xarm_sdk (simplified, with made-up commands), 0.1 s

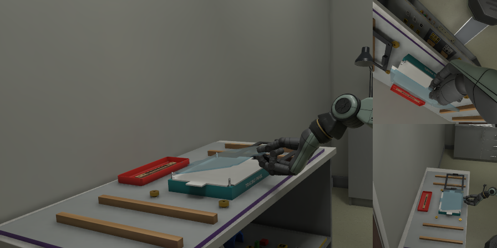R 505 -265 105, 95 -30 0, 2 5 -100, 0, tips 19 46 149, 30 61 150, 8 63 147, -13 39 81. Base. Camera 451 880 370, 22 -96 -15, -97 -22 -6
arm.set_servo_cartesian([504.6, -264.6, 105.1, -89.8, 3.1, -107.6])
arm.set_gripper_position(0)
arm.move_thumb(18.7, 45.7, 148.7)
arm.move_index(29.6, 61.4, 149.6)
arm.move_middle(7.9, 62.6, 147.4)
arm.move_ring(-13.1, 39.5, 80.8)
base.move(0.0, 0.0, 0.0)

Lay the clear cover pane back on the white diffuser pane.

arm.set_servo_cartesian([504.4, -264.4, 102.0, -89.4, 3.1, -107.5])
arm.set_gripper_position(3)
arm.move_thumb(27.3, 96.6, 117.8)
arm.move_index(24.0, 35.2, 135.5)
arm.move_middle(5.9, 42.2, 135.2)
arm.move_ring(-13.1, 39.4, 80.8)
base.move(-0.2, -0.1, 0.0)
